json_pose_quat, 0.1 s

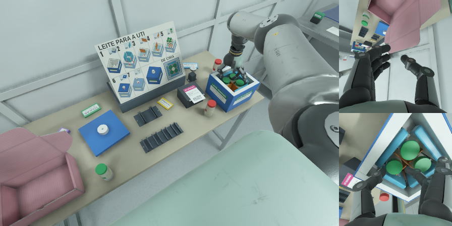R 525 -669 149, -4 -3 -100, -71 -70 5, 43, tips 0 -31 145, 23 93 137, 0 30 146, -23 92 137. L 461 442 412, 44 -56 -70, 79 62 0, 24, tips 0 21 145, 23 -20 147, 0 -20 147, -23 -20 147. Base. Camera 116 -38 786, 48 -30 -82, -53 -85 0
{"right": {"position": [0.525, -0.669, 0.149], "rotation": [0.021, 0.923, -0.385, -0.013], "gripper": 0.043, "thumb": [0.000, -0.031, 0.145], "index": [0.023, 0.093, 0.137], "middle": [0.000, 0.030, 0.146], "ring": [-0.023, 0.092, 0.137]}, "left": {"position": [0.461, 0.442, 0.412], "rotation": [0.346, 0.405, 0.830, -0.167], "gripper": 0.024, "thumb": [0.000, 0.021, 0.145], "index": [0.023, -0.020, 0.147], "middle": [0.000, -0.020, 0.147], "ring": [-0.023, -0.020, 0.147]}, "base": [0.000, 0.000, 0.000]}

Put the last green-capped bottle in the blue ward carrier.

{"right": {"position": [0.524, -0.663, 0.187], "rotation": [0.021, 0.917, -0.397, -0.014], "gripper": 0.045, "thumb": [0.000, -0.033, 0.145], "index": [0.023, 0.097, 0.133], "ring": [-0.023, 0.097, 0.133]}, "left": {"position": [0.460, 0.442, 0.412], "gripper": 0.023, "thumb": [0.000, 0.022, 0.145], "middle": [0.000, -0.020, 0.146]}}
